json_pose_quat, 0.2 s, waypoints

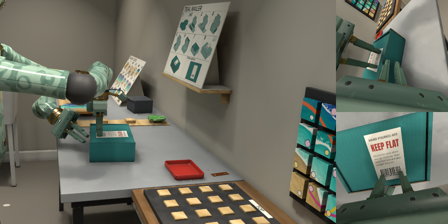R 472 -25 83, 1 0 -100, -8 -100 0, 36. L 418 -5 55, 65 -64 -40, -50 4 -87, 14. Base. Camera 293 -1300 468, 32 92 -23, 95 -31 7
{"right": {"position": [0.472, -0.025, 0.083], "rotation": [0.002, -0.999, 0.039, -0.007], "gripper": 0.036}, "left": {"position": [0.418, -0.005, 0.055], "rotation": [0.124, -0.446, 0.709, -0.532], "gripper": 0.014}, "base": [0.000, 0.000, 0.000]}

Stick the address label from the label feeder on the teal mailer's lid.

{"right": {"position": [0.471, -0.028, 0.097], "rotation": [0.004, -0.999, 0.040, -0.003], "gripper": 0.060}, "left": {"position": [0.417, 0.001, 0.065]}, "base": [0.000, 0.000, 0.001]}
